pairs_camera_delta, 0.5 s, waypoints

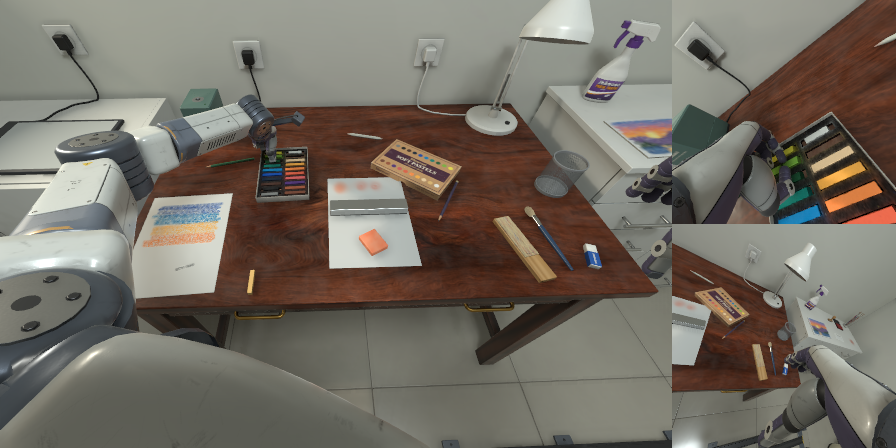R 337 0 313, 0 63 78, 47 -69 55, 96, tips 15 -12 123, 21 106 124, 4 106 125, -13 107 122, -28 104 102. L -190 -202 885, 0 64 76, 15 76 -64, 0, tips 17 -35 106, 19 -55 107, 6 -44 66, -10 -41 60, -22 -40 54. Base. Camera 1324, 0 -63 -78

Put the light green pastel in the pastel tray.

R: position x=+0 y=+0 z=+0 | L: position x=-1 y=+0 z=+1 thumb thumb_x=+0 thumb_y=-3 thumb_z=-1 index index_x=+0 index_y=+2 index_z=-1 middle middle_x=+0 middle_y=+0 middle_z=+0 ring ring_x=+0 ring_y=+0 ring_z=+0 little little_x=+0 little_y=+0 little_z=+0 | base forward=+0 left=+0 turn_left=+0.0
